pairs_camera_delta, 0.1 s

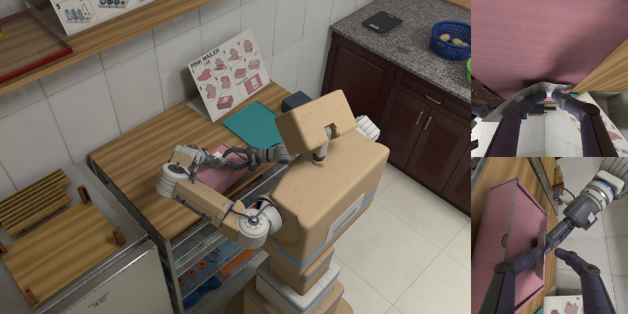R -35 9 1804, -93 8 36, -28 -81 -52, 19, tips 0 -20 147, 0 16 146. L -89 5 1859, 36 4 93, -84 -41 35, 7, tips 0 11 146, 0 -12 147. Base. Camera 1484, 0 -67 -75

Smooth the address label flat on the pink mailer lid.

R: position x=-1 y=-3 z=-3 rotation rx=-0.1 ry=-0.2 rz=+0.0 grip=-3 thumb thumb_x=+0 thumb_y=+3 thumb_z=+0 index index_x=+0 index_y=+0 index_z=+0 | L: position x=+0 y=+8 z=+7 rotation rx=-1.1 ry=+0.0 rz=-0.1 grip=+11 thumb thumb_x=+0 thumb_y=+10 thumb_z=+3 index index_x=+0 index_y=-1 index_z=-1 | base forward=+0 left=+0 turn_left=+0.0
